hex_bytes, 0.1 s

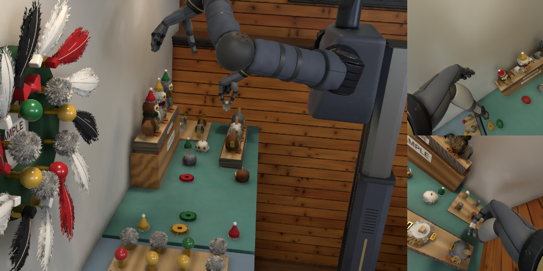R 131 613 1959, 0 100 4, -99 0 14, 3, tips 15 34 124, 16 58 125, 7 45 63, -10 42 57, -22 41 51. L -71 293 1448, 0 100 0, 98 0 -20, 96, tips 15 12 123, 21 -106 124, 4 -106 125, -13 -107 122, -28 -104 102. Base. Camera 775, 2 37 93, 100 -5 0

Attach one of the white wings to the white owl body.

8DA74884C8027F2808FFF8008008008008008008008008007FF80D7F47F98117F1800800800800800800000800800800800800800800800800800800800800800800800800800
